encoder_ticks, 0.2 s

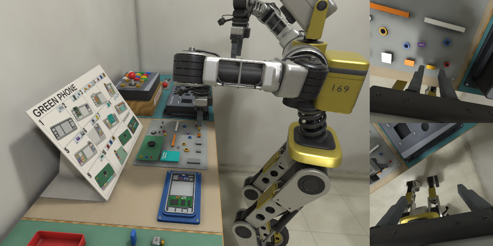R joints 125 50 -90 125 -57 98 -103, 299 -165 272, 0 0 -100, 0 -100 0, 110. L joints 96 26 -108 110 89 -73 101, 377 64 42, 0 0 -100, 30 -95 0, 31. Torso joints 413. Base. Camera 118 894 496, 32 -82 -47, -93 -37 2
3465,2619,1019,3470,1403,3166,878,110,3140,2346,814,3304,3066,1216,3197,31,413,0,0,2048

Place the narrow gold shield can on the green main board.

3465,2619,1019,3470,1403,3166,878,110,3139,2347,812,3304,3064,1216,3195,31,413,0,0,2048
